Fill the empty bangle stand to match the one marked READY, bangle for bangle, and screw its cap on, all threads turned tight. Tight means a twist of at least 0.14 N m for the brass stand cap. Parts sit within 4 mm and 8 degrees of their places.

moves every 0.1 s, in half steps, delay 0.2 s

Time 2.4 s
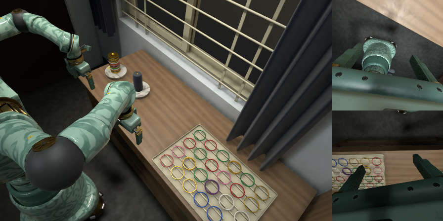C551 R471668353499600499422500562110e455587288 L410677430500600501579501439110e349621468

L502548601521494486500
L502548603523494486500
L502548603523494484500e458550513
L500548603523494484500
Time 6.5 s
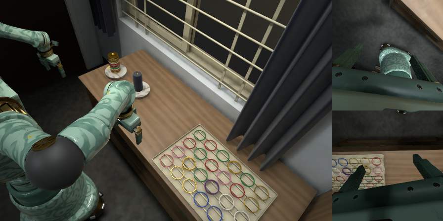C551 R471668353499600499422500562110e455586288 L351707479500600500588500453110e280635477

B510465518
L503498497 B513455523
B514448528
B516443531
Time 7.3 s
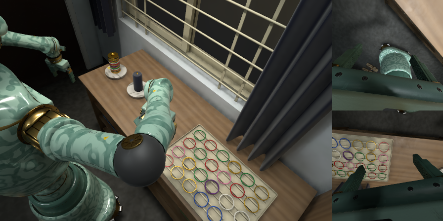C551 R503668357499600499415500552110e496586290 L368707466500600500593500464110e298635456

B512459522
B508469517
B505480510
hold
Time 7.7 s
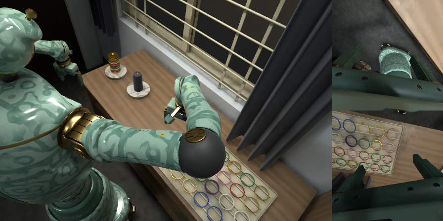C551 R524668362499600499411500545110e521586295 L380707459500600500596500472110e311635444

hold
hold
hold
hold
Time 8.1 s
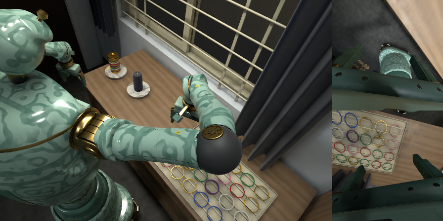C551 R528668363499600499410500543110e527586296 L383707458500600500596500474110e314635441

hold
hold
hold
R499502502502500501500
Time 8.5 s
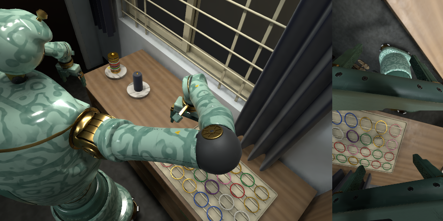C551 R528668363499600499410500543110e527586296 L383707458500600500596500474110e314635441

R494506508505500505500
R486510518508502508500e507512502
R478516528514504513500e509516504
R473520538519504518500e513526501
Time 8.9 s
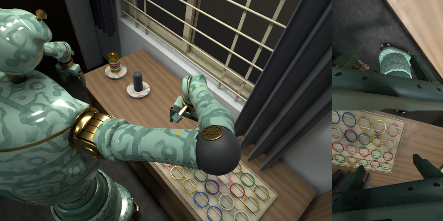C551 R527668364498600501410498543110e528588295 L382707458500600500596500474110e314635441

R467522546524506521500e516536498
R458522554529510525500e516544500
R453520564533514531500e518550497
R450514571536518534500e517558495
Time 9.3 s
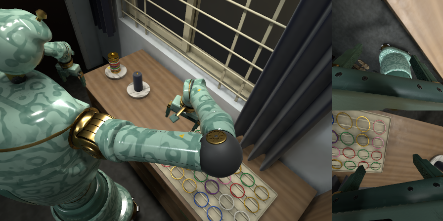C551 R521673372486598515413481545110e530593296 L382707458500600500596500474110e314635441

R452508577539522539500e516568498
R453500582543528545500e514572496
R460492585543534547500e510578499
R472484582542542551500
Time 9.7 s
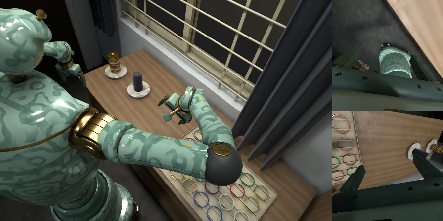C551 R511676387466584542428448547110e534606296 L382707458500600500596500474110e314635441

R488478580541548553500
R505478573539554556500e495590495
R522484562536558559500
R542490551532564560500
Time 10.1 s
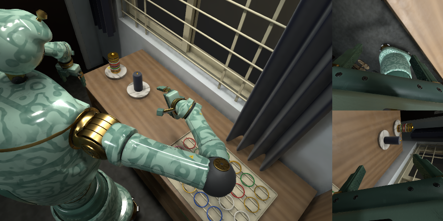C551 R505674405459551575469415541110e536623295 L382707458500600500596500474110e314635441

R557494537531568562500
R565494520530572569500
R571486502532574574500
R575476487537572579500e446596491
